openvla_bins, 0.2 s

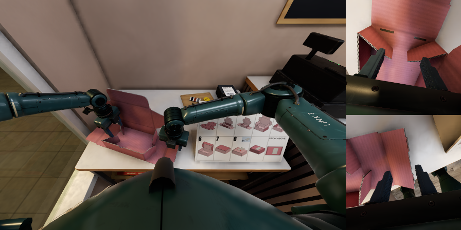R 6 144 529, 1 63 77, 96 21 -19, 44. L -304 75 612, 1 68 73, 30 -70 65, 67. Base. Head -4 47. Camera 576, 0 -69 -73

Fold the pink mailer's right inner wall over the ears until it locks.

128 128 128 128 128 128 102 128 128 128 128 128 128 159 128 128 128 128 128
